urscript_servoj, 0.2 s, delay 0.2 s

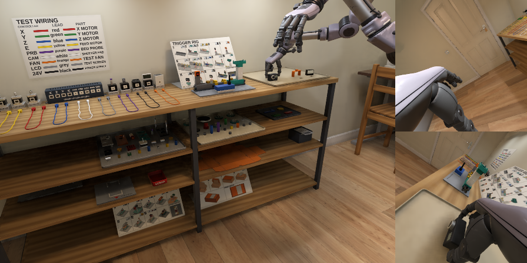R joints 9 31 74 56 -57 -44, 493 -454 888, 0 0 -100, 88 47 0, 49, tips 15 3 124, 24 90 126, 5 43 74, -11 40 66, -27 38 60. L joints 10 16 130 155 106 -143, 472 334 1141, 12 23 -97, -62 -74 -25, 96, tips 15 12 123, 26 -105 124, 5 -106 125, -16 -106 122, -40 -102 103. Torso joints 701. Base. Camera 552 1267 1236, 23 -89 -39, -97 -23 -5
servoj([0.1599, 0.5453, 1.3001, 0.9721, -0.9952, -0.7724]) # right
rq_move(124) # right
set_thumb([0.015, 0.003, 0.124]) # right
set_index([0.024, 0.090, 0.126]) # right
set_middle([0.005, 0.043, 0.074]) # right
set_ring([-0.011, 0.040, 0.066]) # right
set_little([-0.027, 0.038, 0.060]) # right
servoj([0.1786, 0.2873, 2.2727, 2.7060, 1.8522, -2.5043]) # left
rq_move(0) # left
set_thumb([0.015, 0.012, 0.123]) # left
set_index([0.026, -0.105, 0.124]) # left
set_middle([0.005, -0.106, 0.125]) # left
set_ring([-0.016, -0.106, 0.122]) # left
set_little([-0.040, -0.102, 0.103]) # left
set_torso([0.701])
set_base([0.000, 0.000, 0.0000])

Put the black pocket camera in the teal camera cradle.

servoj([0.1541, 0.5436, 1.3108, 0.9578, -0.9887, -0.7453]) # right
rq_move(144) # right
set_thumb([0.015, 0.010, 0.124]) # right
set_index([0.024, 0.086, 0.125]) # right
set_middle([0.005, 0.043, 0.075]) # right
set_ring([-0.011, 0.040, 0.067]) # right
set_little([-0.027, 0.037, 0.059]) # right
